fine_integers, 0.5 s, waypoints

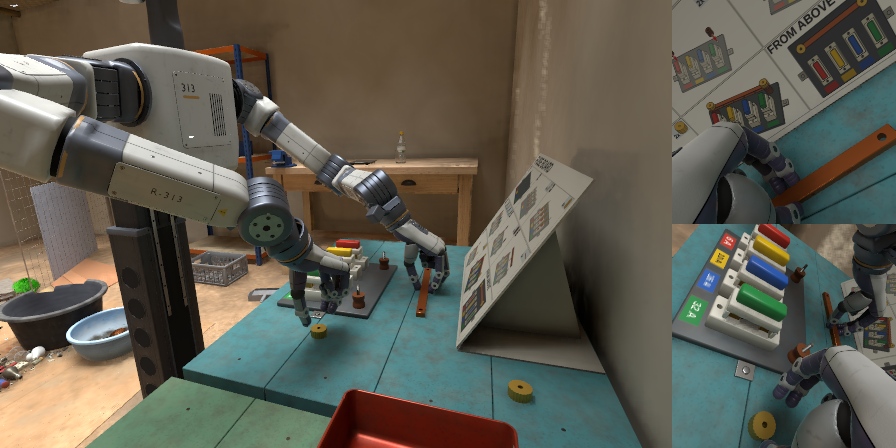R 479 -188 845, 0 0 -100, 28 96 0, 38, tips 15 20 124, 23 73 126, 6 73 125, -10 40 66, -21 39 59. L 620 34 815, 0 0 -100, -100 -10 0, 12, tips 15 -33 125, 24 -60 126, 6 -60 126, -10 -40 65, -22 -39 59. Base. Camera 734 -684 1138, -38 89 -25, 92 38 -5
47909,-18829,84471,4478,31093,61,3814,1489,2019,12411,2346,7328,12569,615,7338,12506,-959,4000,6553,-2140,3879,5944,61990,3417,81528,23267,-21089,-17,1215,1523,-3319,12458,2363,-6018,12601,634,-6050,12569,-1004,-4014,6550,-2156,-3906,5913,0,0,0

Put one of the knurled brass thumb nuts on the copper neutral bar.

47922,-18830,84469,4479,31095,60,3810,1499,2029,12413,2342,7324,12571,612,7314,12521,-963,4003,6480,-2122,3880,5948,57785,2522,87207,22897,-21486,-9,0,1731,-5481,11628,2175,-4687,12099,597,-4816,12048,-997,-4016,5954,-2100,-3987,5444,2,-10,0
